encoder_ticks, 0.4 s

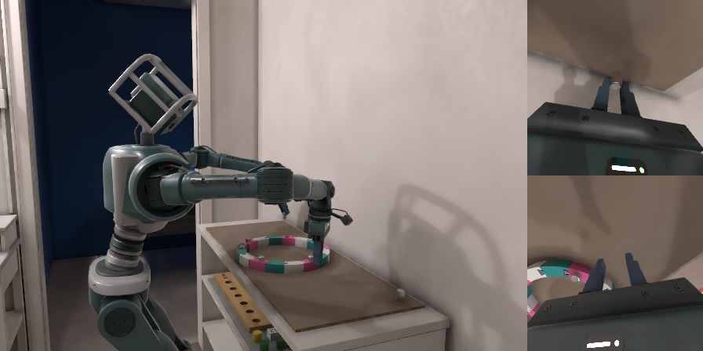R joints 99 47 -108 92 -82 79 82, 495 -252 87, -3 2 -100, -63 -78 0, 36. L joints 94 45 -102 79 77 -63 46, 630 299 102, 42 5 -91, -13 99 0, 19. Torso joints 399. Base. Camera -95 -1328 512, 35 92 -14, 93 -36 0
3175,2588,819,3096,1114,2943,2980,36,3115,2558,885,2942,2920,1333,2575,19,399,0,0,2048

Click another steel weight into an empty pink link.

3145,2576,829,2834,1063,2912,2643,36,3123,2490,882,3074,2856,1275,2780,10,397,0,0,2048
